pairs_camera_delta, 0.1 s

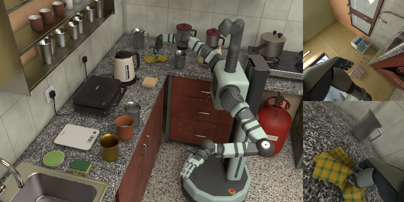R 37 -373 2477, 1 85 53, -21 -51 83, 0, tips 13 37 103, 18 47 105, 3 45 105, -11 41 103. L 156 350 1378, -45 89 -12, 36 30 88, 81, tips 13 10 103, 18 -89 104, 3 -90 105, -11 -90 102. Camera 1220, 1 -80 -60

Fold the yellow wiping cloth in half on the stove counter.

R: position x=+0 y=+1 z=+3 thumb thumb_x=+0 thumb_y=+6 thumb_z=-2 index index_x=-1 index_y=-7 index_z=-3 middle middle_x=+0 middle_y=-2 middle_z=-1 ring ring_x=+0 ring_y=+1 ring_z=+0 | L: position x=+0 y=+0 z=+0
